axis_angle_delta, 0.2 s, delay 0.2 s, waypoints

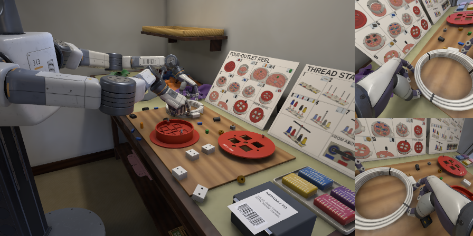R 585 187 831, 12 35 -93, 93 -38 -2, 29, tips 12 13 124, 20 80 126, 6 34 76, -9 33 67, -19 35 61. L 636 367 832, -8 -36 -93, -98 20 1, 29, tips 12 -14 124, 20 -81 125, 6 -34 76, -9 -32 67, -20 -34 61. Base. Camera 550 -788 1225, 2 92 -39, 100 -2 0

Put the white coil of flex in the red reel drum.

right position: 0.0 0.3 0.4; rotation: 0.45 -0.60 0.66 0.5; gripper: 2.9; thumb: 1.5 -0.1 -0.1; index: 0.3 -0.1 -0.1; middle: 0.0 0.0 0.0; ring: 0.0 0.0 0.0; little: 0.1 0.0 0.1
left position: 0.0 -0.4 0.3; rotation: -0.43 0.86 0.27 0.7; gripper: 2.9; thumb: 1.6 0.2 0.0; index: 0.5 0.4 -0.1; middle: 0.0 0.0 0.0; ring: 0.0 0.1 0.1; little: 0.1 0.0 0.1
base: 0.0 0.0 0.0
